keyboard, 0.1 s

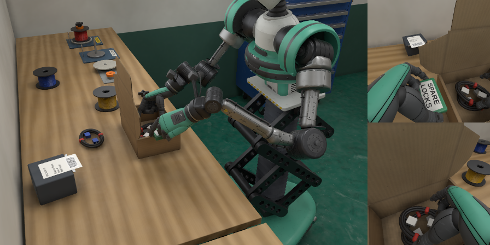R -126 695 1155, -19 85 -49, -92 2 38, 65, tips 15 -8 124, 15 100 126, 6 44 71, -10 41 63, -21 40 57. L -62 640 999, -24 81 53, 91 0 41, 51, tips 15 -2 125, 15 -91 126, 6 -45 62, -10 -43 56, -22 -42 51. Base. Camera 768, 0 52 85, 100 0 0

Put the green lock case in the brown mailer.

R> r19 w10 k1 j1 x3 thumb 0 3 0 index 1 -2 1 middle 0 0 1 ring 0 -1 2 little 0 -1 2 L> a8 w21 x15
